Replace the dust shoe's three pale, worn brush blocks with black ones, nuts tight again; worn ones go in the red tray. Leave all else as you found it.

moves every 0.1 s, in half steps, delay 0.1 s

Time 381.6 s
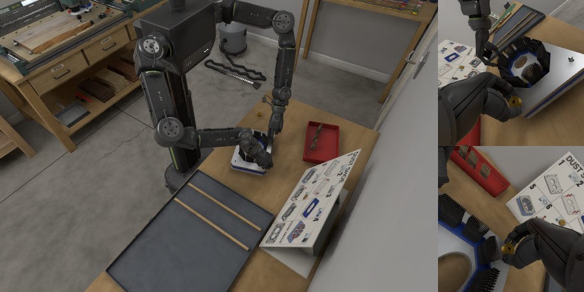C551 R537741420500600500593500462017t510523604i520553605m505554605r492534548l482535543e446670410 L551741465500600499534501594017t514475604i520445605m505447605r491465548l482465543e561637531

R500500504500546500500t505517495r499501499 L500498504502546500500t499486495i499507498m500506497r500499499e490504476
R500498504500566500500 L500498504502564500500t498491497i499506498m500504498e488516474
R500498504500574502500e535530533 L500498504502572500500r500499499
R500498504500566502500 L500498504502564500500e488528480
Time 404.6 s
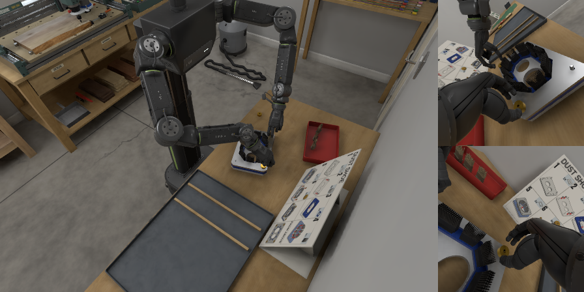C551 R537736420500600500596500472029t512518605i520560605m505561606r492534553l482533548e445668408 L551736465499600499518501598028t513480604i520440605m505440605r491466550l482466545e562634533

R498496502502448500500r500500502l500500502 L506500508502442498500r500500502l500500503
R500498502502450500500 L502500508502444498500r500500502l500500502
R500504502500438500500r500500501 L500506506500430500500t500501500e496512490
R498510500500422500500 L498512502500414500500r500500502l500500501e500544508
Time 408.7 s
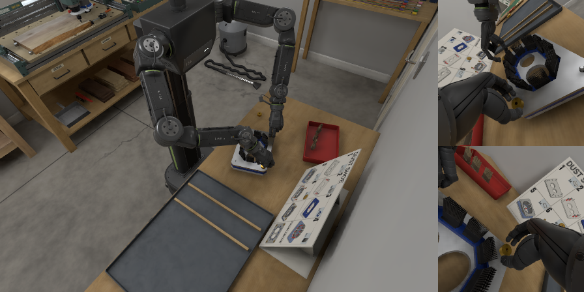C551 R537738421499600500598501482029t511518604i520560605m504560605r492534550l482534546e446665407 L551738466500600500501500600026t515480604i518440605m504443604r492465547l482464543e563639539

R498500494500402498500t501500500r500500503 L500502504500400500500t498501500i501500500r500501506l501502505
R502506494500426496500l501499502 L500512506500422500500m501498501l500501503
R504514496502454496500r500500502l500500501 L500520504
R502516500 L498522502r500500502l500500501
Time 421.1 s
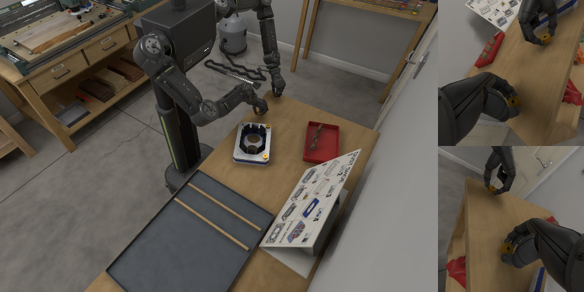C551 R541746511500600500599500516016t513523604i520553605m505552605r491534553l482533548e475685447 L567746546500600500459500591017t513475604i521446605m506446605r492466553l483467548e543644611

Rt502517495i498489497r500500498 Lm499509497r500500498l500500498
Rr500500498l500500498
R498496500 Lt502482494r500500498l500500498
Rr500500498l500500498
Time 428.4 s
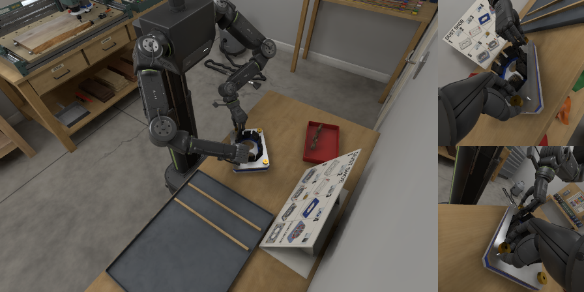C551 R509738426501600500508499600014t513523604i520552606m505548605r492536547l481535543e442667407 L511739474501600500442501582015t514475604i521446606m505450605r491464547l482465543e546681551

R500494504
R500490504
R500490504
hold
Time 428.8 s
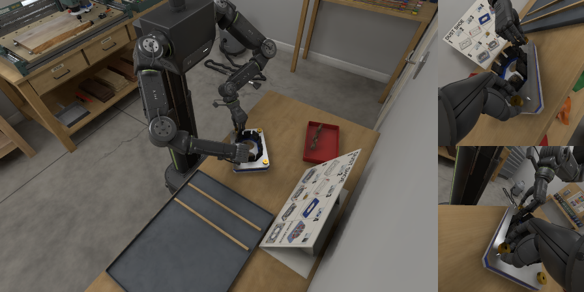C551 R509737426500600500509500600015t513523605i520553606m505549606r492536547l481535543e442667407 L511739474501600500443501582015t514475604i521446606m505450605r491464547l482465543e546681551

hold
hold
Lt503481494i497513496
hold
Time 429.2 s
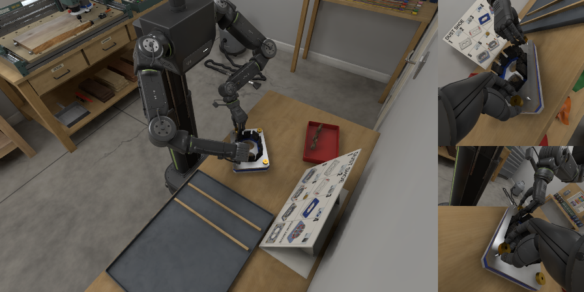C551 R509737426500600500508500600015t512523605i521553606m505549606r492536547l481535543e442666406 L511739474501600500443501582015t514475604i521446606m505450605r491464547l482465543e546681551

hold
hold
R502498504t503520493
hold
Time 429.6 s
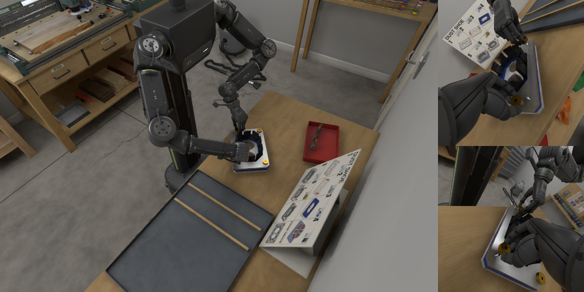C551 R509737426500600500509500600015t512523604i521553606m505549606r492536547l481535543e442666406 L511739474501600500443501582015t515475605i520445606m505450605r491464547l482465543e546681551

R502500504
hold
hold
R500500500
R500500496 Lt501481493m500503499
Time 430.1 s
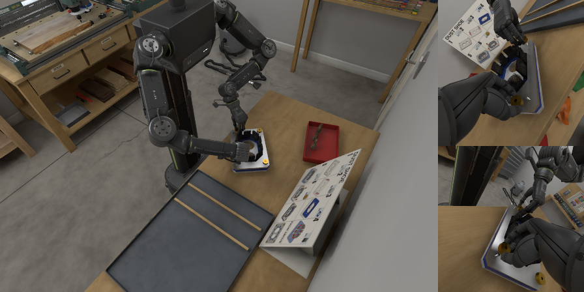C551 R509737426500600500508500600015t513524604i521553606m505549606r492536547l481535543e442666406 L511739474501600500443501582015t515475605i520445606m505450605r491464547l482465543e546681551

R502500494
R502500492
R500500492
R498502492
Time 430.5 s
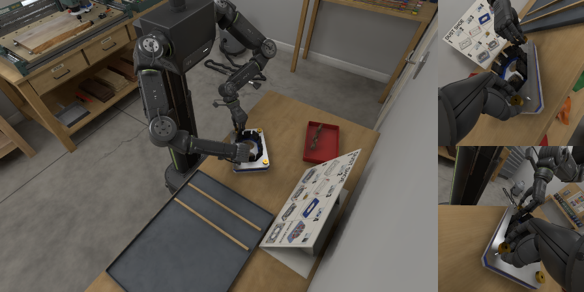C551 R510737425500600500508500600015t513524604i521553606m505550606r492536547l481535543e442666407 L511739474501600500443501582015t515475604i520445606m505450605r491464547l482465543e546681551

R498504496t503519493m500494497
R498506498
R500506500 Lt500481493
R500506502
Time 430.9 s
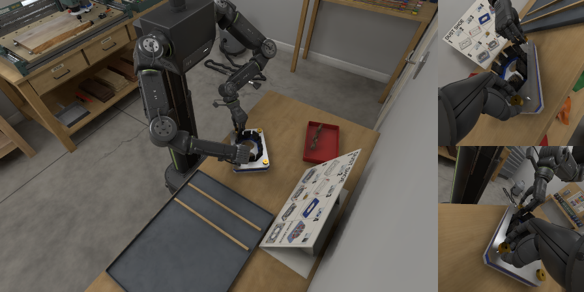C551 R509738425500600500508500600015t513524604i521553606m506549605r492536547l481535543e442667407 L511739474501600500443500582015t515475604i520445606m505450605r491464547l482465543e546681551

R500506502
R498508502
hold
hold
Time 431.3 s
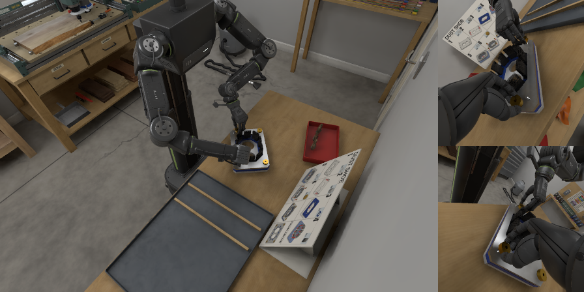C551 R510738425500600500509500600015t513524604i521553606m506549605r492536547l481535543e443667407 L511740475501600500443500582015t514475604i520445606m505449605r491464547l482465543e546681551

hold
R498500500
R498496500
R498490500
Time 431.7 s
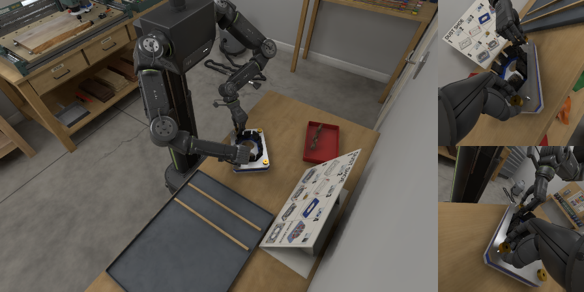C551 R510738425500600500508500600015t513524604i521553606m506550605r492536547l481535543e443667407 L512740475500600500443500582015t514475604i520445606m505449605r491464547l482465543e546681551

R498486502
hold
hold
L498500502
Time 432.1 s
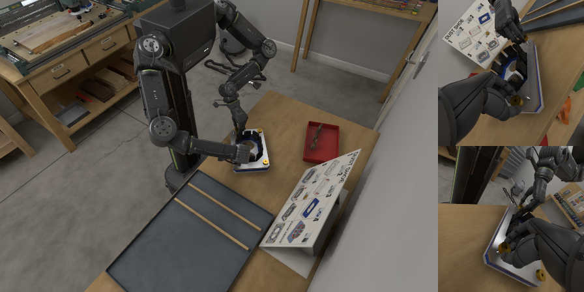C551 R509737425500600500509500600015t513524604i521553606m506550605r492536547l481535543e442666406 L512740474500600500442500582015t514475604i520445606m505449605r491464547l482465543e546681551

hold
hold
R500500498
R498500496
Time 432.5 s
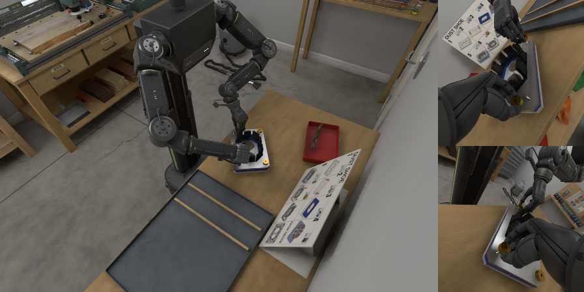C551 R509737425500600500509500600015t513524604i521553606m506550605r492536547l481535543e442666406 L512740474500600500442500582015t514474604i520445606m505449605r491464547l482465543e546681551

R498502494
R498504496
R498506498
R498506500
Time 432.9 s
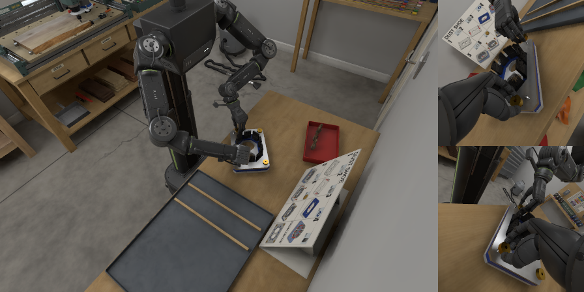C551 R509737423500600500509500600015t513524604i521553606m506550605r492536547l481535543e442667407 L511740474500600500442500582015t513474604i520445606m505449605r491464547l482465543e546681551

R498506502
R498506502
R498508502 Lt502482494i498514495m500505497
hold
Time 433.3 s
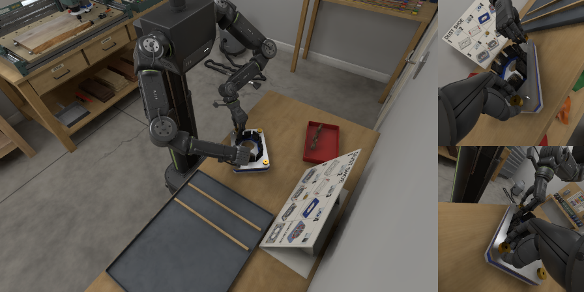C551 R509738423500600500509500600015t513524604i521553606m506549605r492536547l481535543e442667407 L511740475500600500442500582015t513474604i520445606m505449605r491464547l482465543e546681551

R498508502
hold
hold
R498502502
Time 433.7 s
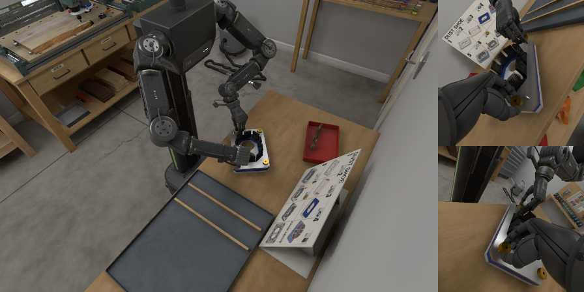C551 R509738423500600500509500600014t513524604i521553606m506549605r492536547l481535543e442667407 L511740475500600500443500582015t513475604i521446606m505449604r491464547l482465543e546681551

R498496502
R498492500
R498488500
R498488502 Lt504481494m500505499
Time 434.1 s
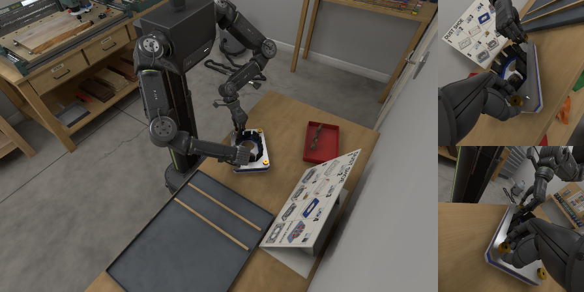C551 R509738423500600500508500600015t513524604i521553606m506549605r492536547l481535543e442667407 L511740474500600500443500582015t513475604i521446606m505449604r491464547l482465543e546681551

hold
hold
hold
R500498502
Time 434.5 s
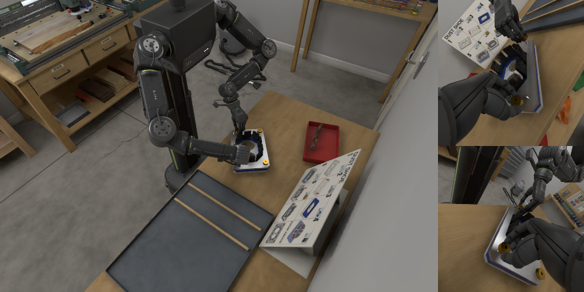C551 R509737423500600500509500600015t513524604i521553606m506549605r492536547l481535543e442666406 L511740474500600500443500582015t514475605i521445606m505449605r491464547l482465543e546681551

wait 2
R500500504
R502502506
R502504506
R502506506t504519494i497486495m499495498
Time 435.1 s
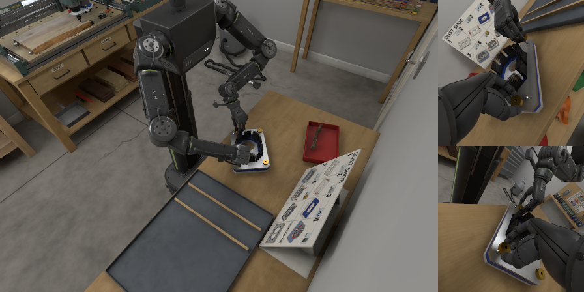C551 R510737424500600500508500600015t513524604i521553606m506549605r492536547l481535543e442667407 L511740474500600500443500582015t514475605i521445606m505449605r491464547l482465543e546681551

R500508504
R500508502
R498508502
R498506502
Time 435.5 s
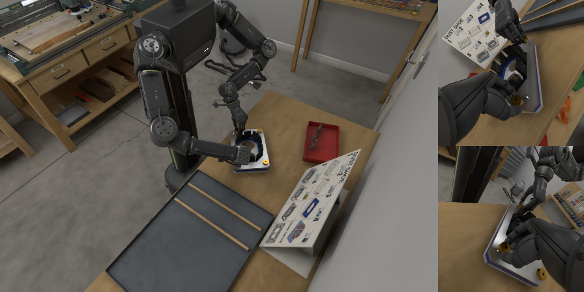C551 R510738424500600500509500600015t515524604i520553606m505549605r492536547l481535543e443667407 L511740474500600500443500582015t514475605i521445606m505449605r491464547l482465543e546681551

hold
R500502502
Rt501519494m500497499
hold
